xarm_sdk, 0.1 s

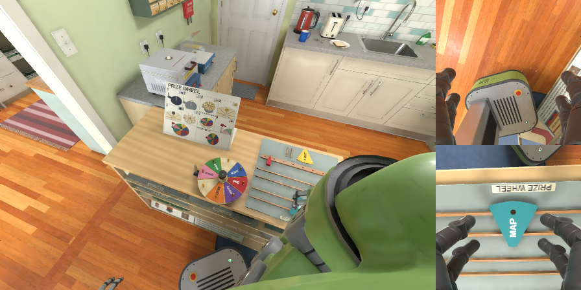R 179 -426 931, 1 -1 -100, 64 76 -1, 80, tips 18 -48 146, 18 48 146, -18 48 146, -18 -48 147. L 162 428 687, 0 0 -100, 95 -30 0, 126, tips 18 74 147, 18 -74 147, -18 -74 147, -18 74 147. Base. Head -20 52. Camera 101 11 1620, 58 -23 -78, -34 -94 2
right.set_servo_cartesian([178.6, -425.8, 931.5, -179.7, 0.7, 139.9])
right.set_gripper_position(542)
right.move_thumb(18.5, -48.4, 146.4)
right.move_index(18.4, 47.9, 146.4)
right.move_middle(-18.4, 47.9, 146.4)
right.move_ring(-18.4, -48.0, 146.6)
left.set_servo_cartesian([162.2, 428.4, 687.4, 179.7, -0.1, 72.3])
left.set_gripper_position(850)
left.move_thumb(18.4, 74.0, 146.6)
left.move_index(18.4, -74.1, 146.5)
left.move_middle(-18.4, -74.0, 146.6)
left.move_ring(-18.4, 74.1, 146.5)
base.move(0.0, 0.0, 0.0)
head.move(-20.0, 52.1)

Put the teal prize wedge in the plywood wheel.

right.set_servo_cartesian([173.5, -413.3, 926.1, -179.8, 0.3, 139.9])
right.move_thumb(18.5, -48.1, 146.3)
right.move_index(18.4, 47.5, 146.6)
right.move_middle(-18.4, 47.8, 146.4)
right.move_ring(-18.4, -48.3, 146.6)
left.set_servo_cartesian([162.2, 427.8, 687.6, 179.8, -0.1, 72.2])
base.move(0.0, -0.1, 0.0)
